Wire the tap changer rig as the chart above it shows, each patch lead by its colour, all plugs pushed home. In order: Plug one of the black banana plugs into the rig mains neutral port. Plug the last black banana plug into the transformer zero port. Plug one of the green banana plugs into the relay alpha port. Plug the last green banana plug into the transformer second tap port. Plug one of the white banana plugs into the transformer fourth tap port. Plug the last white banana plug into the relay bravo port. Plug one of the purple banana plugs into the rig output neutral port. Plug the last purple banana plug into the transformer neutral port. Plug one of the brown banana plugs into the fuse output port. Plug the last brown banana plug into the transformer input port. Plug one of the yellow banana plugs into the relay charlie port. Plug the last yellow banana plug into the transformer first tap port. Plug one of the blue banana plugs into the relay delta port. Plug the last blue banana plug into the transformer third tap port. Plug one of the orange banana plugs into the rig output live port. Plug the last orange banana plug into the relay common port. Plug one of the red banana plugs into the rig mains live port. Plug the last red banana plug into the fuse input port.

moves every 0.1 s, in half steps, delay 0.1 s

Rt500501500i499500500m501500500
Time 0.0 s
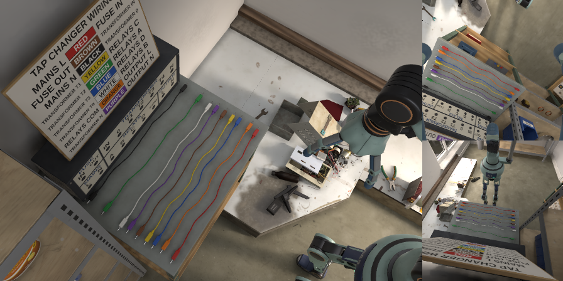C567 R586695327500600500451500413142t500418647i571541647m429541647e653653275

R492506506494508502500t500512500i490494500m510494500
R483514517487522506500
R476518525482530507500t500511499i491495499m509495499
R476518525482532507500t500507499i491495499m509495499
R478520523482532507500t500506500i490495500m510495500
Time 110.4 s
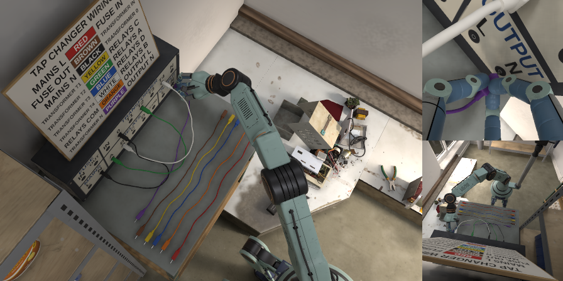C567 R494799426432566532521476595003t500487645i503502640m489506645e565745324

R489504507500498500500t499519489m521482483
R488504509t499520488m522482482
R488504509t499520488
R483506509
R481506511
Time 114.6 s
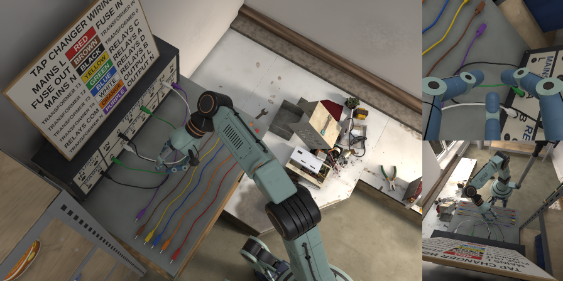C567 R483780344446570453417465544024t500480647i517510647m482510647e563726300

R475518450503468500500
R479516458501474498500
R489510476501484498500
hold
hold
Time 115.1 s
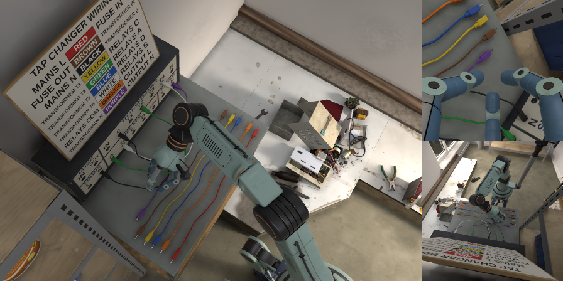C567 R478785332461572443408466519024t500480647i517510647m482510647e557730300

hold
R475496467500504500500
R449496435500506500500
R445506424500508500500
R452524435500508500500
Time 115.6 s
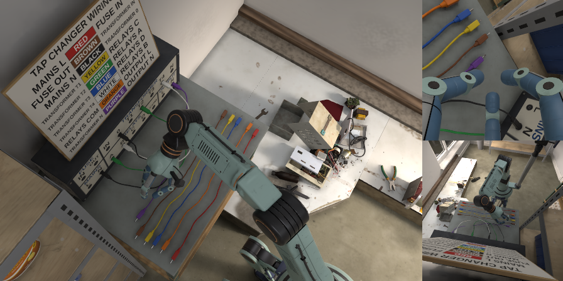C567 R472784325460572444408466521024t500480647i517510647m482510647e556728297

R470552461
R487578485
R497580498
R502566501
R507550508
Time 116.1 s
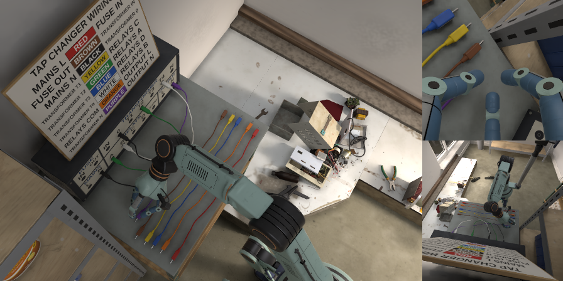C567 R465799315458572445409466524024t500480647i517510647m482510647e554728294

R510532513
R507526511
R503524505
R502516501
R500508500
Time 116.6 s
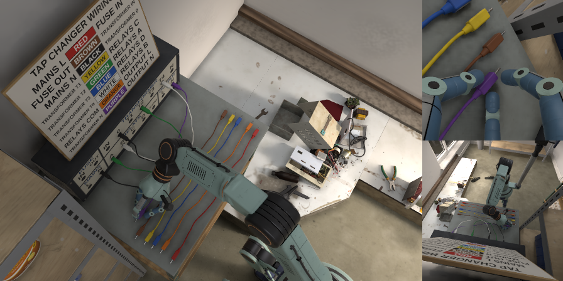C567 R467809317458572445409466524023t500481646i517510647m482510647e552731297

Rt500497501
Rt500503501i496498500m504497500
hold
Rt500503501i496498500m504497500
Rt500503501i495498500m504497500
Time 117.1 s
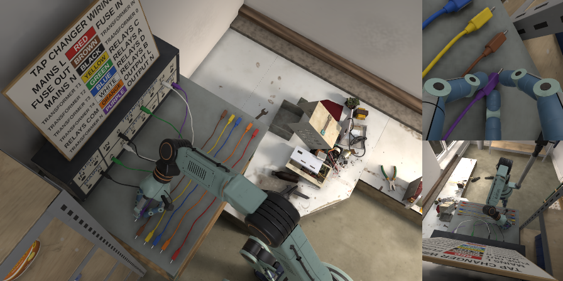C567 R467810317458572445409466524015t500486646i514508647m486509647e552731297

R498504499t500502499i495497497m504496497
Rt500507496i488493493m512491493
R498504499t500512492i483490488m518487487
Rt500513493
R500498500m517487487
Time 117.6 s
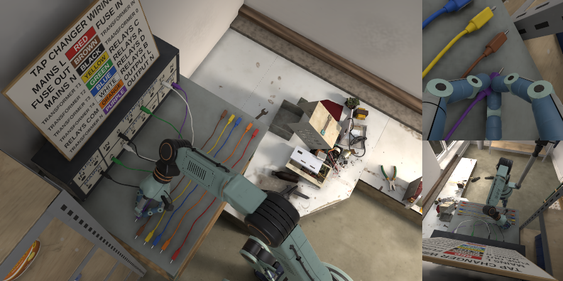C567 R467810317458572445409466524005t500488645i506503642m489508646e552731297

R500488500i489494493
R502478501t500513493i491495494
R503468502t500508496i499499500m511490493
R503470505m511489492
hold
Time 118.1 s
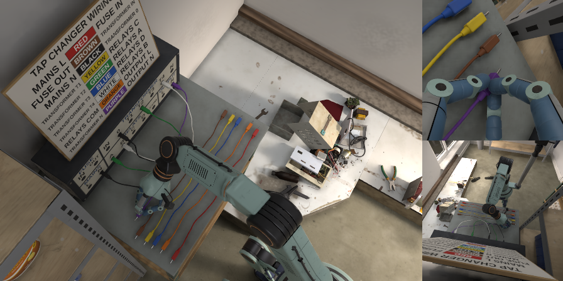C567 R467805318458572445409466524003t500488645i503502641m490508646e553730296

Rt500509495i499500500
hold
Rm510488492
R514500501499502502500
R542502502499504502500
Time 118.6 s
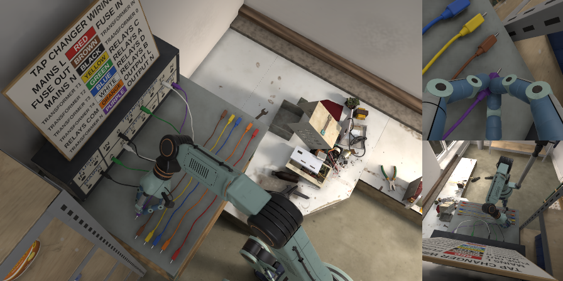C567 R468804318458572445409466525003t500488645i503502641m489508646e553729296

R566502503500506500500
R583504504500506500500t500510495m511487491
R593504504500508500500t500512493i497498498m513485489
R600502502500512500500t500513493i495497497m515484488
R604500500500516500500t499514492i494496496m516483487
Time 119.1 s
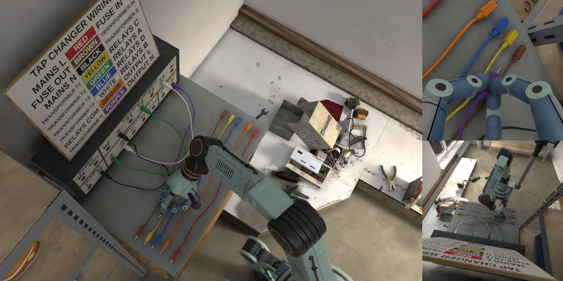C567 R489805319453571448412464531003t500488645i503502641m489508646e564722290

R604498503500518500500
R600494512500520500500t499514492i495496497
R596486524500522500500
R582476541500524500500
R569466561500528500500
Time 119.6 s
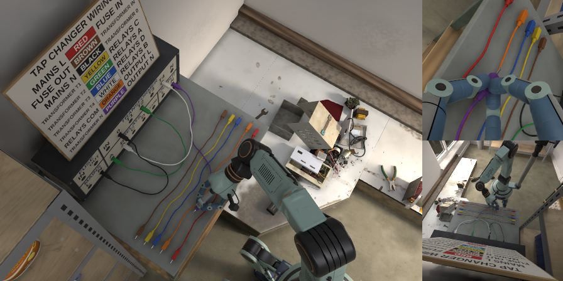C567 R516802323442570459421463548003t500488645i503501641m489507645e576714279

R546460577500528500500
R527456585498528499500t499515491i496497497m516483486
R509454589500526500500
R491452587500526503500t499515491i497497498
R481454586500526503500
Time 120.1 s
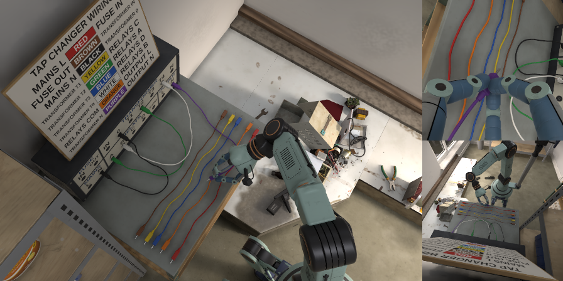C567 R524791346433570475436462567003t500488645i503502641m489507645e577714280

R477456588499526502500
R475460590500528503500
R474466591500530503500t499515491i498498499m516482486
R474472591500532503500
R474478594502536504500
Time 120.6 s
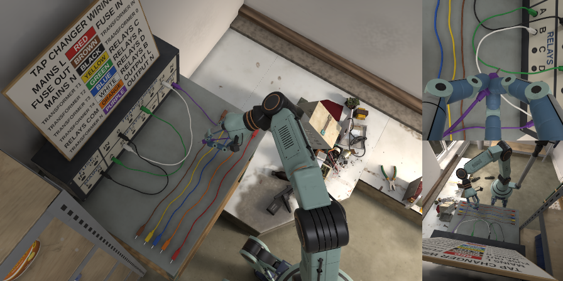C567 R517780371428569492456463582003t500488645i503502641m489507645e576718290

R474484594502538504500
R473490593502538504500
R473496593502538504500
R473496593500538503500t499515491i499498499m516481485
R473496593500538503500
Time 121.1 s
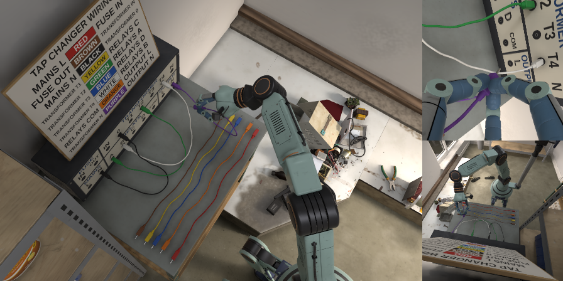C567 R510777397428567518487462592003t500488645i503502641m489507645e574723300

R472496590502538504500t499515491i500499500
R467500581502534504500
R460506568502530504500
R459510549503524502500
R463510532502518501500
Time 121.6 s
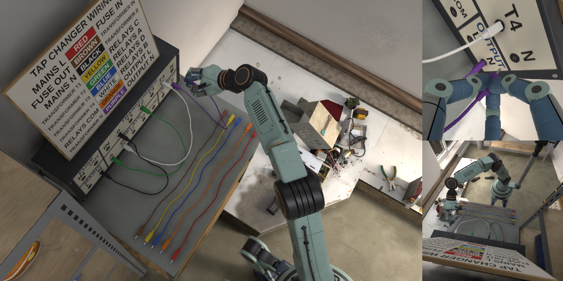C567 R502777420435565539516462591003t500488645i503502641m489507645e569731312

R474506517502510501500t499515491i500499500
R487504507502504501500t499513493i504501502m513483488
Rt499510495i506502504m511486491
R500500500t499511494
Rt499508496i496499498m509490494
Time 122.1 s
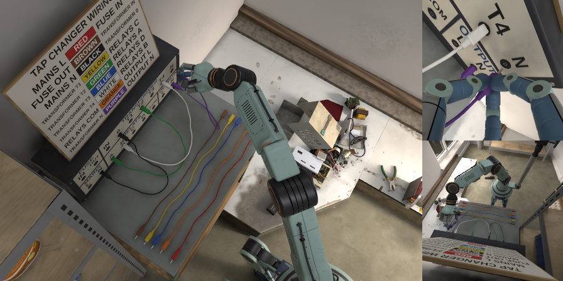C567 R497778423437565543522462590006t500488645i507503644m489507645e566734314

Rt500506497i496499497m507492495
hold
Rt499507496i502501500m507490494
R498500503498498496500t499509495i501500500m509488493
R497502508495498493500t499508496i498499499m508490494
